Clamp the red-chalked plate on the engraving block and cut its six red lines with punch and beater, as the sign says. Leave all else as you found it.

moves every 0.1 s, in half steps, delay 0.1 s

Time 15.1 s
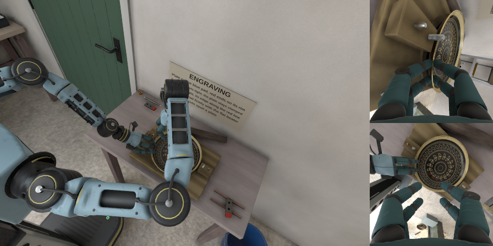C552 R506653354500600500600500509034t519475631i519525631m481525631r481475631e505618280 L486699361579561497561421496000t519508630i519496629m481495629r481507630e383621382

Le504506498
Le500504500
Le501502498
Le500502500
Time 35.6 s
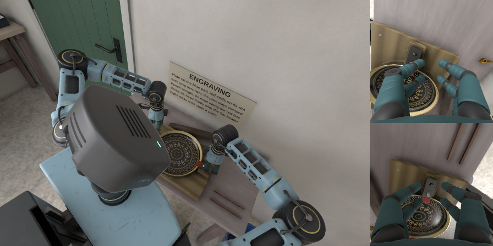C552 R552686338500600498485498401037t518473631i519527631m481527631r481474631e586625270 L490690391500600499508501600024t519520631i519480631m481480630r481519631e416617393

R540494463500378503500 L534524620503380500500e557502512
R540494463502378501500 L534524620503380500500e561500511
R542492464502378501500 L535524619503382500500
R542492464502378501500 L532524616503384500500
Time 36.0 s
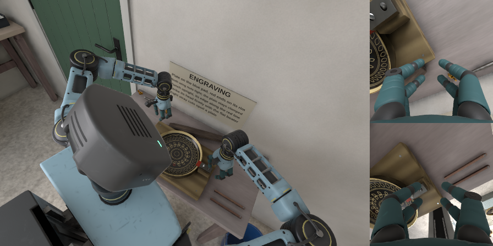C552 R559685332500600499552499414037t518473631i519527631m481527631r481474631e588625262 L496694411499600499443501582026t519521631i519479631m481479631r481521631e424618395

R542492464502378501500 L531522608503392500500
R542494464502378501500e505496455 L525518587503412500500
R542494464500378500500e504494457 L518512561503436500500
R539494465500378500500e503494458 L511506534504462498500
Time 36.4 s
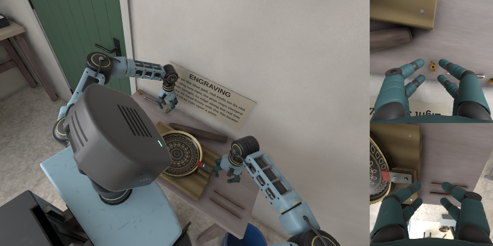C552 R566684327500600499595500468037t518473631i519527631m481527631r481474631e590624254 L501698430499600498406500534026t519521631i519479631m481479631r481521631e436620396

R539492465500378500500e501496460
R539492465502380501500 L502500504503494500500
R542492464502380501500
R542494464500378500500
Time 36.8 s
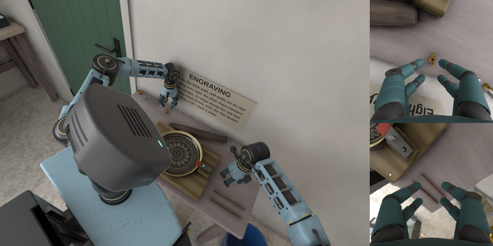C552 R573683321500600500593500537037t518473631i519527631m481527631r481474631e590624247 L502699434500600500402500518026t519521631i519479631m481479631r481521631e439621396

R542494464501378498500
R540494466501382498500
R536494468501388498500
R529494474500410500500
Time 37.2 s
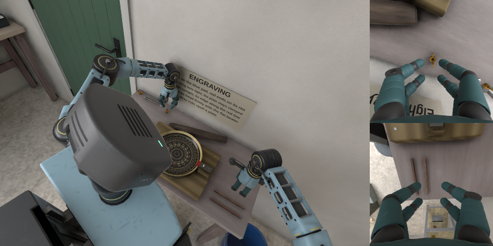C552 R580682316500600500548500588037t518473631i519527631m481527631r481474631e590624239 L503699434500600500402500518026t519521631i519479631m481479631r481521631e440621396

R521496481500434500500
R512496489500462500500
hold
R500498497
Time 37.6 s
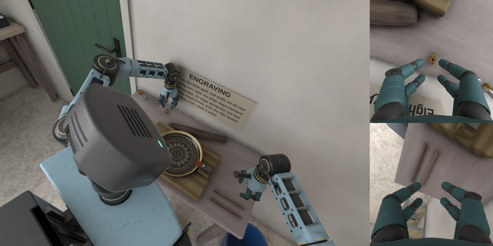C552 R584682312499600501507500600037t518473631i519527631m481527631r481474631e589624235 L503699434500600500402500518026t519521631i519479631m481479631r481521631e440621396

hold
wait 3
L496498499
hold
hold
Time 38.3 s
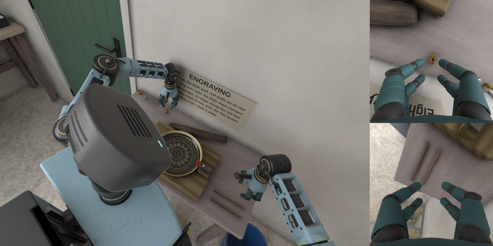C552 R585682312500600500504500600037t518473631i519527631m481527631r481474631e589624235 L503699434500600500402500518026t519521631i519479631m481479631r481521631e440621396

L498498499
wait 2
L497512497500498500500t500496500i500505500m500505500r500494500
L495524496500494500500
L493538497501492498500i500506500m500505500
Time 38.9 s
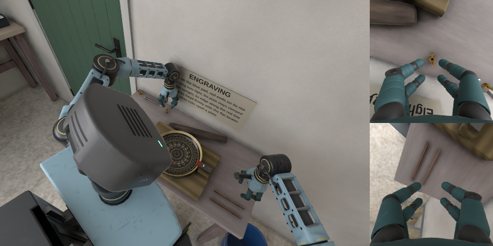C552 R585682312500600500504500600037t518473631i519527631m481526631r481474631e589624235 L502699435500600500402500517025t519521631i519480631m481480631r481520631e440621396

L493544497501490498500t500496501m500503500
L494542495t500496499i500507498m500507498r500493498
L495538496t500497500i500501500m500501500r500499500
L497532497t500499500
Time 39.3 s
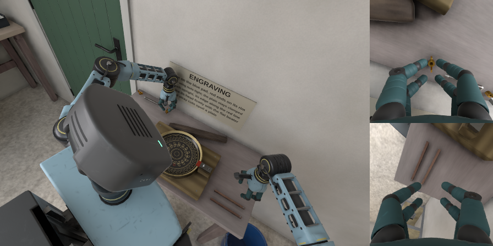C552 R585682312500600500504500600037t518473631i519527631m481526631r481474631e589624235 L501706434500600500401500513014t519516631i519486631m481485631r481514631e440624396

L498526499
L498518496
hold
hold
